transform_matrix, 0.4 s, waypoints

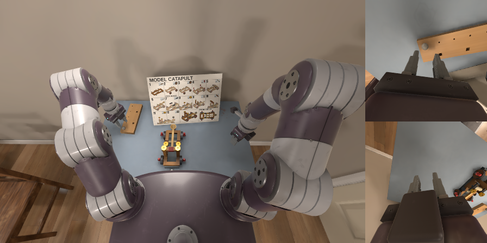R 316 -257 174, 0 0 -100, -58 82 0, 34. L 462 352 91, -1 -2 -100, 87 -48 0, 38. Base. Head 0 57. Camera 13 1 811, 54 0 -84, 0 -100 0
right matrix: -0.816 -0.578 -0.003 0.316 -0.578 0.816 -0.002 -0.257 0.004 0.000 -1.000 0.174; gripper: 0.034
left matrix: 0.484 0.875 -0.014 0.462 0.875 -0.484 -0.018 0.352 -0.023 -0.003 -1.000 0.091; gripper: 0.038
base: 0.000 0.000 0.000
head: 0.000 1.001

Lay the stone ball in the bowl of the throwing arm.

right matrix: -0.816 -0.578 -0.004 0.315 -0.578 0.816 -0.003 -0.257 0.005 0.000 -1.000 0.174
left matrix: 0.470 0.882 -0.004 0.465 0.882 -0.470 -0.011 0.356 -0.011 0.001 -1.000 0.070
